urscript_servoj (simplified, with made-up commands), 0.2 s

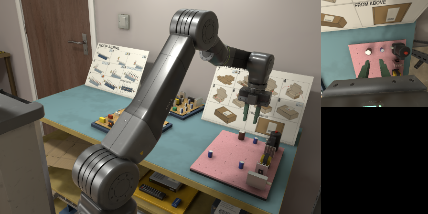R joints 10 51 53 0 77 -10, 679 -177 123, -1 0 -100, 0 -100 0, 28. Torso joints 391. Base. Camera -286 -362 568, 77 49 -41, 54 -84 3
servoj([0.1780, 0.8876, 0.9219, 0.0032, 1.3383, -0.1799])
rq_move(189)
set_torso([0.391])
set_base([0.000, 0.000, 0.0000])

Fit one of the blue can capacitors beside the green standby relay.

servoj([0.2178, 0.9431, 0.8363, -0.0001, 1.3642, -0.2184])
